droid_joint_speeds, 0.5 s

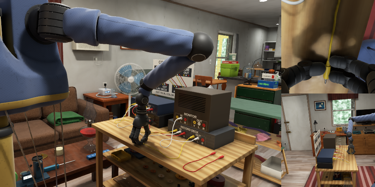R joints 82 51 -118 119 -62 -20 -23, 554 -290 802, 0 0 -100, -100 6 0, 5, tips 0 -16 159, 15 11 160, -15 12 160. Torso joints 818. Base. Camera -413 -1041 1319, 77 61 -18, 62 -78 3

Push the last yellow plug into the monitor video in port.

[0.04, 0.02, 0.02, 0.04, -0.05, 0.03, 0.03, 1.00, 0.000, 0.009, -0.005, 0.000, -0.007, -0.003, 0.000, -0.007, -0.003, 0.000, 0.000, 0.000, 0.000]
